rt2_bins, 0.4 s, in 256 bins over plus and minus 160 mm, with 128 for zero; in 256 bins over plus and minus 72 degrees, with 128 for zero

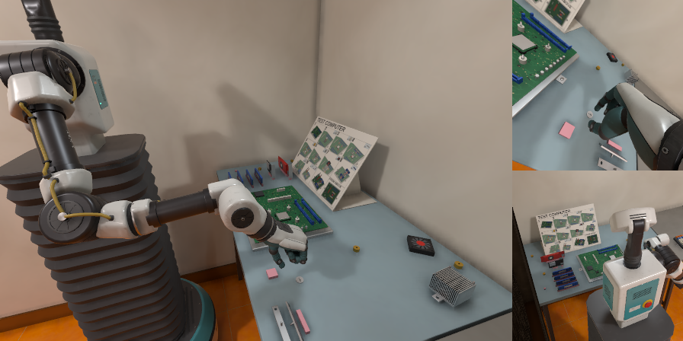R 487 -459 63, 5 0 -100, 100 -3 5, 11, tips 15 28 124, 15 66 125, 6 43 73, -10 40 66, -21 39 59. Base. Camera 299 -863 510, 25 88 -41, 95 -30 -6

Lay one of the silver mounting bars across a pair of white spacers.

0 88 66 127 128 127 126 226 128 128 128 128 128 128 128 128 128 128 128 128 128 128 128 128 128 128
